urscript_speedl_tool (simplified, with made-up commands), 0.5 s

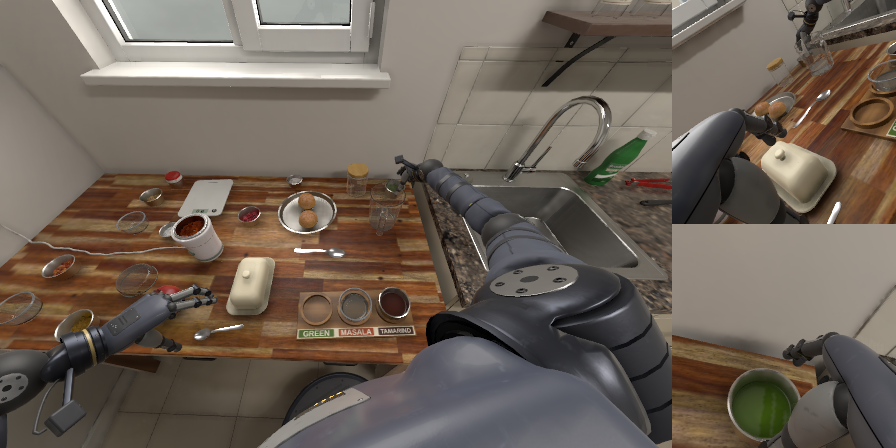R 258 599 719, -28 94 20, 28 -11 95, 96, tips 15 -12 123, 23 106 124, 7 106 125, -10 40 66, -21 39 59. L -301 496 145, 30 93 21, -49 34 -80, 95, tips 15 8 124, 24 -102 125, 6 -102 125, -10 -40 66, -21 -39 60. Base. Head -28 50. Camera 668, 0 77 64, 100 0 0

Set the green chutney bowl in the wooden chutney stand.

right: speedl(in_tool([0.001, 0.000, 0.063, 0.00, 0.00, 0.00]), a=5)
right: rq_move(0)
right: set_thumb([0.000, 0.000, 0.000])
right: set_index([0.000, 0.000, 0.000])
right: set_middle([0.000, 0.000, 0.000])
right: set_ring([0.000, 0.000, 0.000])
right: set_little([0.000, 0.000, 0.000])
left: speedl(in_tool([0.000, 0.000, 0.000, 0.00, 0.00, 0.00]), a=5)
left: rq_move(3)
left: set_thumb([0.000, 0.000, 0.000])
left: set_index([0.000, 0.000, 0.000])
left: set_middle([0.000, 0.000, 0.000])
left: set_ring([0.000, 0.000, 0.000])
left: set_little([0.000, 0.000, 0.000])
set_base([0.000, 0.000, 0.000])
set_head([0.00, 0.00])
